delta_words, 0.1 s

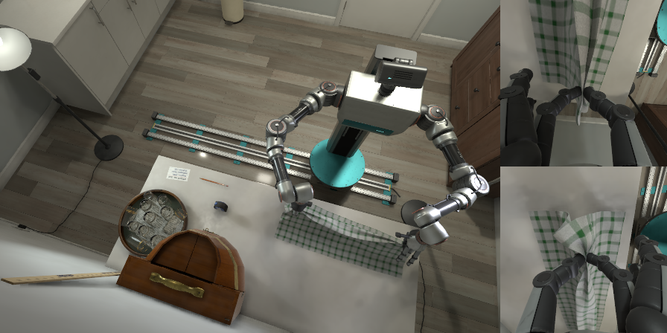R 190 1349 358, -1 100 -4, 31 4 95, 0, tips 0 -7 145, 23 78 145, 0 10 147, -23 78 145. L 684 1346 183, -1 100 -4, 31 4 95, 0, tips 0 8 146, 23 -78 145, 0 -9 148, -23 -83 143. Base. Camera 2272, -3 92 40, 100 3 0

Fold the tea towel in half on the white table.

R right 5 up 23 away 23 tipaway 1t500527483i500500500m500459472r500499500 L right 5 up 23 away 28 tipaway 1t500471482i500500500m500542471r500503502 B500500500
